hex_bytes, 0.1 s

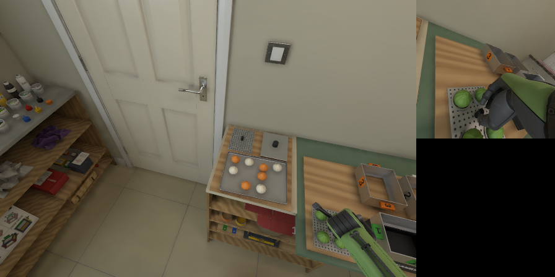R 465 769 264, 2 100 1, 87 -2 50, 18, tips 15 30 124, 24 63 125, 6 63 125, -10 40 66. Base. Camera 821, 0 74 67, 100 0 0

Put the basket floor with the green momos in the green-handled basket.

80280784B81F809800CE5800800800800800800800800800800800800800800800
